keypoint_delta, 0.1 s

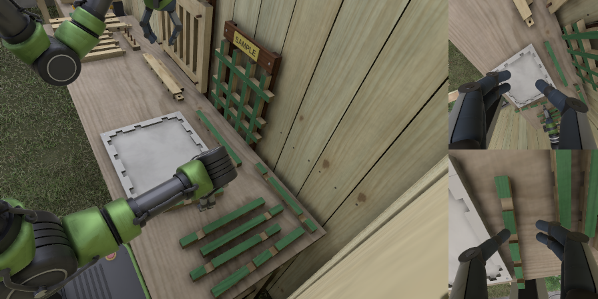R 5 661 421, 0 100 0, 39 0 -92, 41, tips 0 -30 146, 12 28 146, -12 28 146. L -151 378 804, 0 100 0, 99 0 -10, 40, tips 0 29 145, 12 -28 147, -12 -28 147. Base. Camera 721, 8 73 68, 99 -11 0

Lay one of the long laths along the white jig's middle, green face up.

R460490498503499496499499504t500500499i500500500m500500500 L500500499499500500499500500t500501500i500500499m500500499 B500500500
